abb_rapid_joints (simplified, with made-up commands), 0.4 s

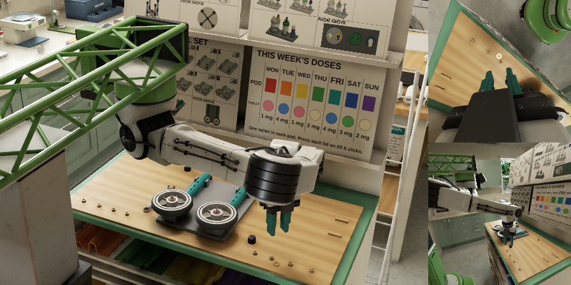R joints 113 97 -111 123 -95 69 -41, 515 -276 129, 0 0 -100, -77 64 0, 30. Torso joints 501. Base. Camera -693 -661 1059, 80 38 -47, 43 -90 1
MoveAbsJ [113.1,97.0,-110.6,122.9,-95.3,68.9,-40.7], v10, fine, tool0;
g_MoveTo 30.2;
Set_torso [501.4];
Set_base [0.0,0.0,0.0];

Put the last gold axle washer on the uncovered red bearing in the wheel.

MoveAbsJ [113.1,96.9,-110.3,123.0,-95.2,69.1,-40.6], v150, fine, tool0;
Set_torso [455.9];
Set_base [0.1,0.0,0.0];
